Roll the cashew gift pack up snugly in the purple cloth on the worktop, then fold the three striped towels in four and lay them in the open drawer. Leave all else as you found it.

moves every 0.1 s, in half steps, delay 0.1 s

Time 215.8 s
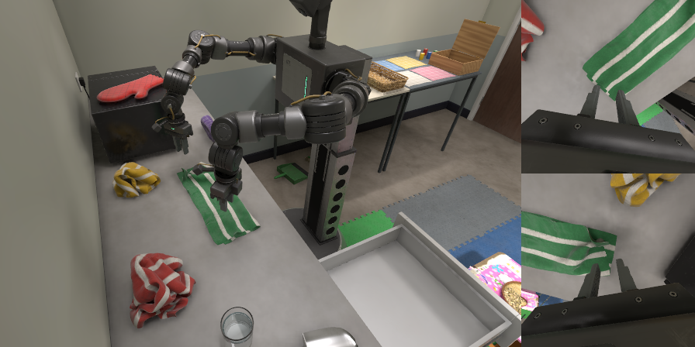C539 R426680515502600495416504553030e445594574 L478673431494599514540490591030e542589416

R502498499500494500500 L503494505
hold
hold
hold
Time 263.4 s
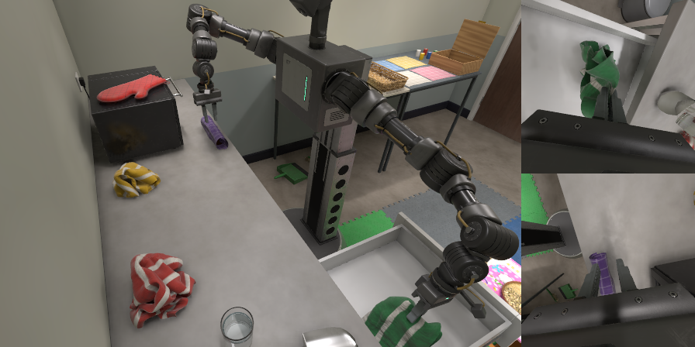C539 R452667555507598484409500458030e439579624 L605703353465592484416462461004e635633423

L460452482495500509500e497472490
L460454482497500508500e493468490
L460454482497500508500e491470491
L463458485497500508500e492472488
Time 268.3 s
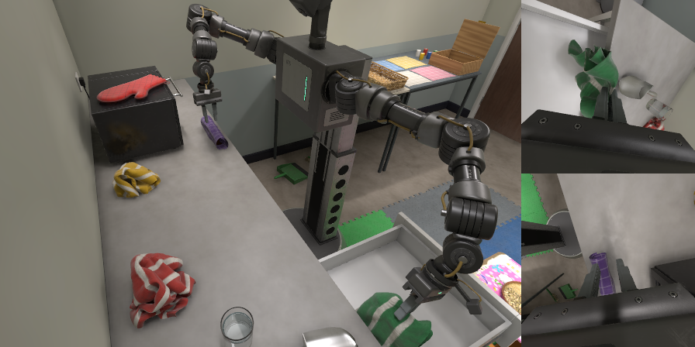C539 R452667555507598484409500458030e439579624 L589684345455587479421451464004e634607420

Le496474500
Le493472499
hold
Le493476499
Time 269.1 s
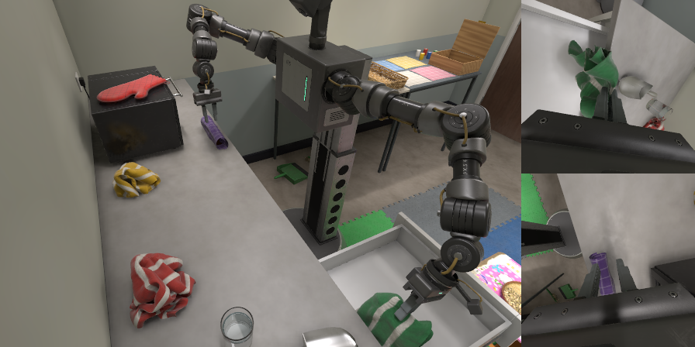C539 R452667555507598484409500458030e439580624 L589685345455587479421451464004e631597419

Le484478495
Le481478494
Le482478495
L500498500e481482494
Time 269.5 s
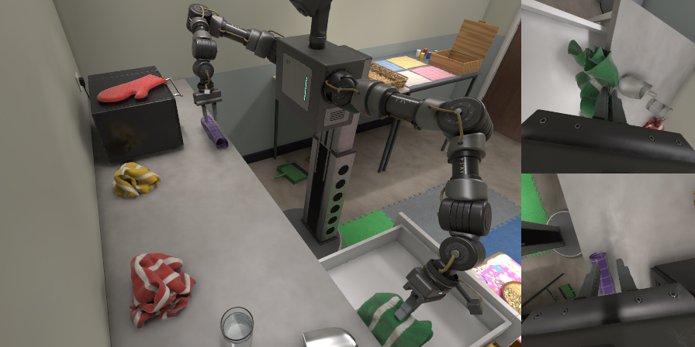C539 R452667555507598484409500458030e439579624 L589685345455587479421451464004e628592418

Le479482495
Le477482494
Le477484494
Le476486492
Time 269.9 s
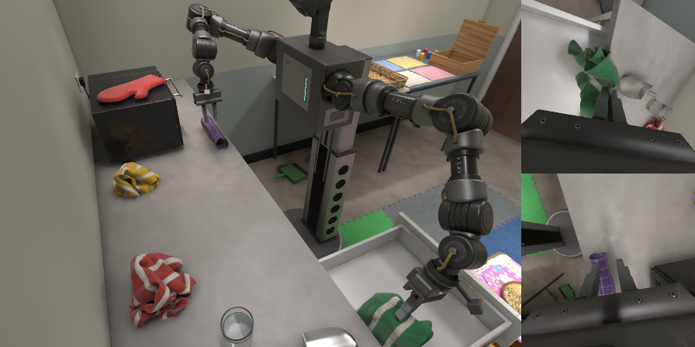C539 R452667555507598484409500458030e439579624 L589684345455587479421451463004e624588417

Le476488492
Le473490491
L499500498e474494493
L496504491e482508491
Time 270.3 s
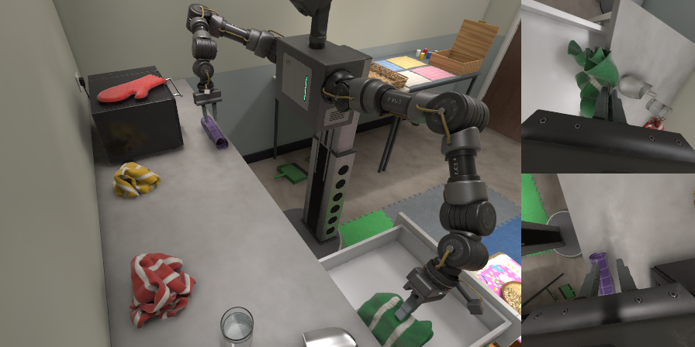C539 R452667555507598484409500458030e439579624 L589684345455587479421451463004e619586415

L494510483
L496516478
L502518477
L502512481
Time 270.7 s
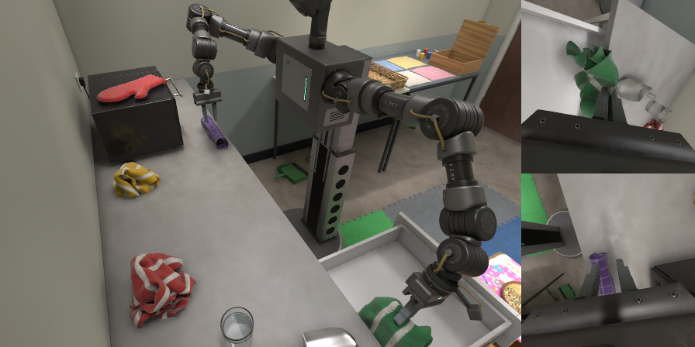C539 R452667555507598484409500458030e439579624 L588686343455587479421451463004e616589413

L504508489
L503504496
L505502502
L537510517498500501500
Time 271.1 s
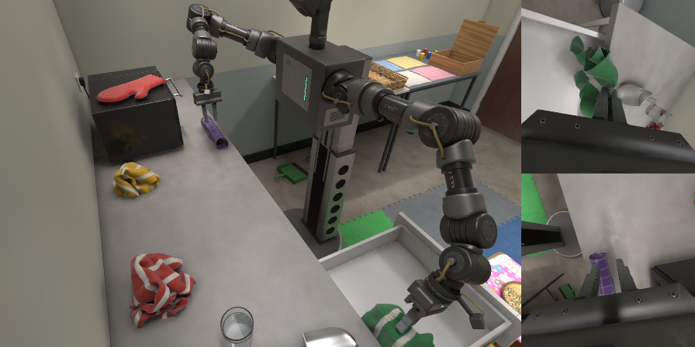C539 R452667555507598484409500458030e439579624 L589689340455587479421451463004e616593412

L578522535497500504500
L602530548496500506500
L610532551
L610534551498500505500
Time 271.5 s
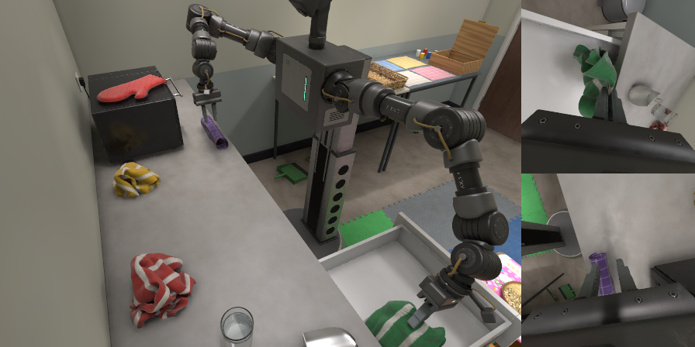C539 R452667555508598484409500458030e439579624 L598691344454586478422449464004e622594415

L603536547498500505500e530558507
L577534538e519562502
L551530526e505558497
Re500500500 L540526518e504554498
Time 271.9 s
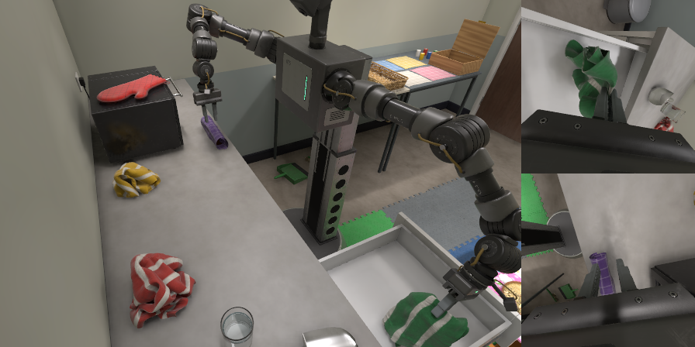C539 R452667555507598484409500458030e439579624 L620699354451584477424446465004e628604416

L537522506498498496500e496562496
L526522498496500496500e484578495
L513526509501502497500e488584499
L503528516e502576508
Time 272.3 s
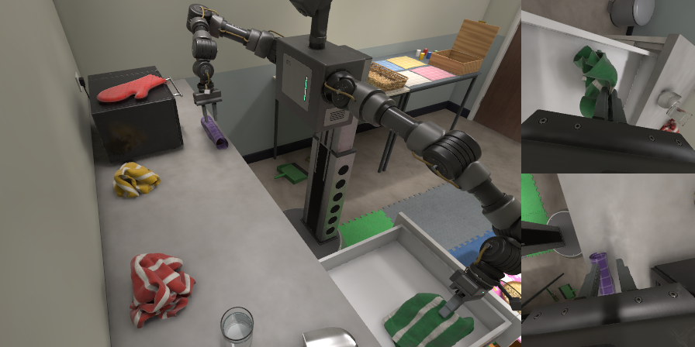C539 R452667555507598484409500458030e439579624 L628703356453585475423447465004e627616415

L508528516504500503500e515556522
L510528511503500501500e526544525
L513528509e532542529
L517528507501500497500e530538530
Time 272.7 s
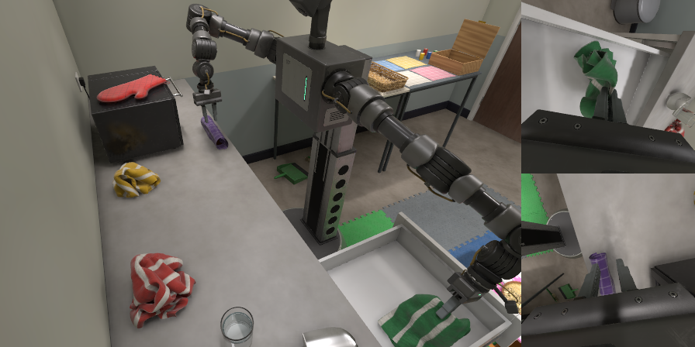C539 R452667555507598484409500458030e439579624 L629710358452585478423448464004e629629418

L519534506e527532527
L519536506500500496500e517530521
L517538507e512530521
L517544507500500496500e510534520
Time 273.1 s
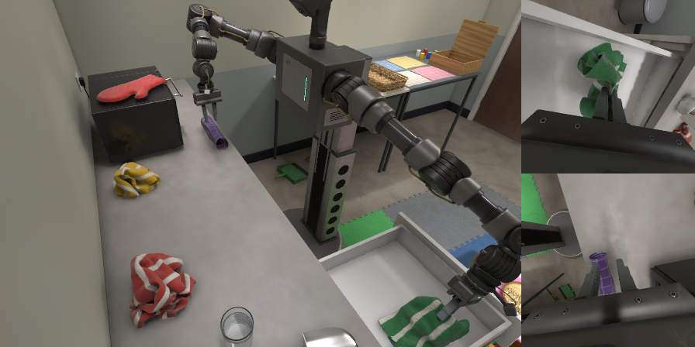C539 R452667555507598484409500458030e439579624 L632716360454586479421450464004e634636423

L521550510504498494500
L522554509504498494500
L522554509502500495500
L520548508502500495500
